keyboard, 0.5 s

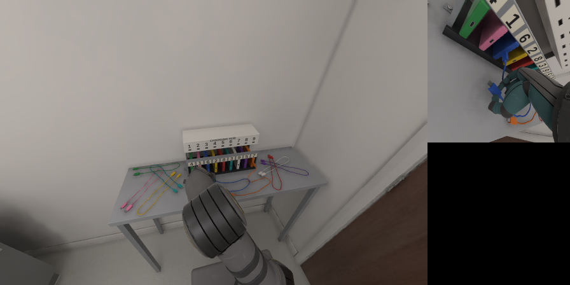R -9 617 460, 13 99 -6, 36 1 93, 5, tips 15 26 90, 15 51 92, 6 37 55. Base. Camera 1504, 0 59 81, 100 0 0

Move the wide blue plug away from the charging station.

> a12 r9 s4 q2 x5 middle 0 1 -2
